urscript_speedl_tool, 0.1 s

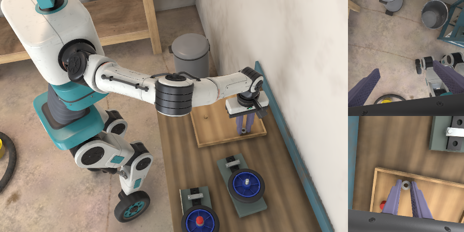R 152 967 644, 0 100 0, -98 0 -21, 22. L -410 741 1259, 0 100 0, 57 0 -82, 128. Base. Camera 994, -8 80 60, 99 10 0

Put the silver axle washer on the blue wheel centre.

speedl(in_tool([0.042, 0.011, -0.192, 0.00, 0.00, 0.00]), a=5) # right
rq_move(227) # right
speedl(in_tool([0.000, 0.000, 0.000, 0.00, 0.00, 0.00]), a=5) # left
rq_move(0) # left
set_base([0.000, 0.000, 0.00])
